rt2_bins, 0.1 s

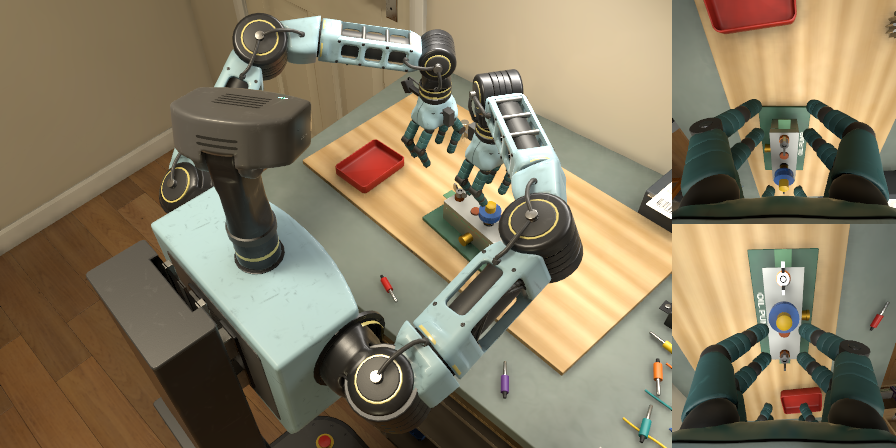R 524 -4 156, 0 0 -100, -100 9 0, 30, tips 19 -23 131, 19 23 131, -19 23 131, -19 -23 131. L 536 146 149, 0 0 -100, 100 -9 0, 46, tips 19 31 131, 19 -31 131, -19 -31 131, -19 31 131. Base. Camera -168 -531 1033, 37 56 -75, 77 -63 -9

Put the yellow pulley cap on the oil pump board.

0 128 128 122 128 128 128 185 128 128 128 128 128 128 128 128 128 128 128 128 128 128 128 128 128 128 150 128 128 128 128 128 128 128 128 128 128 128 128 128 128 128
